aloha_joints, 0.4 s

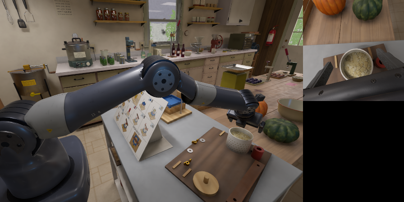R joints 14 78 27 29 41 135, 849 -130 147, 64 16 -75, 25 -97 0, 110. Torso joints 577. Base. Camera 206 -409 541, 43 79 -43, 88 -48 -1
[0.252, 1.368, 0.472, 0.504, 0.713, 2.350, 1.00, 0.577, 0.000, 0.000, 0.000]

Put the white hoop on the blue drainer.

[0.247, 1.452, 0.450, 0.537, 0.657, 2.309, 1.00, 0.577, 0.000, 0.000, 0.000]
